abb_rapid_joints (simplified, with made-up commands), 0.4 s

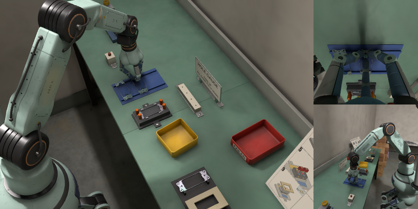R joints -33 33 94 -10 47 71, 432 281 878, 1 -4 -100, 85 -52 3, 15, tips 0 -16 147, 13 8 147, -13 8 146. Torso joints 241. Base. Camera 108 -754 1940, 24 61 -76, 89 -45 -8
MoveAbsJ [-32.9,32.6,93.7,-9.8,46.8,70.8], v10, fine, tool0;
g_MoveTo 15.5;
Set_thumb [0.0,-16.2,147.0];
Set_index [13.3,8.0,146.7];
Set_middle [-13.4,7.8,146.3];
Set_torso [240.6];
Set_base [0.0,0.0,0.0];

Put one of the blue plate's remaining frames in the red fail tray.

g_MoveTo 0.0;
Set_thumb [0.0,-5.4,147.0];
Set_index [5.4,2.9,146.9];
Set_middle [-6.6,3.4,146.5];
Set_base [0.0,0.2,0.0];
